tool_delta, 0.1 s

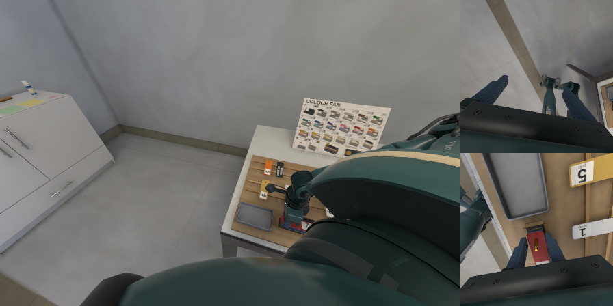R 208 557 264, 0 100 0, 30 0 95, 36. L -493 212 33, 0 100 0, 82 0 57, 110. Base. Head -35 41. Camera 612, 0 66 75, 100 0 0

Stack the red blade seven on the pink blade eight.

R500500500500500500513 B500500500
